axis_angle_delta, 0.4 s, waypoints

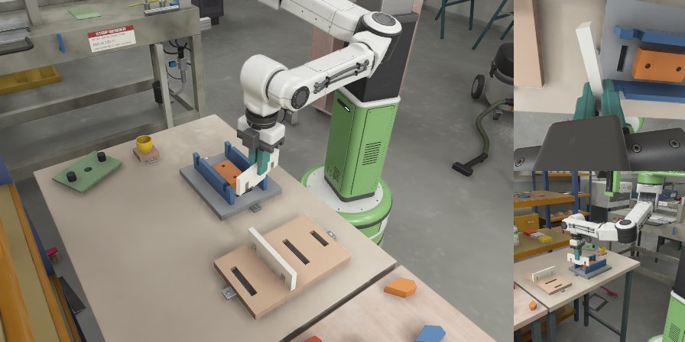R 445 394 124, 2 -4 -100, 56 -83 5, 11. Base. Camera 691 1096 681, -26 -75 -61, -95 32 1

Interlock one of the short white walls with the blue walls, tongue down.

position: 2.5 -4.3 -1.0; rotation: -0.02 -0.01 -1.00 17.6; gripper: 0.0
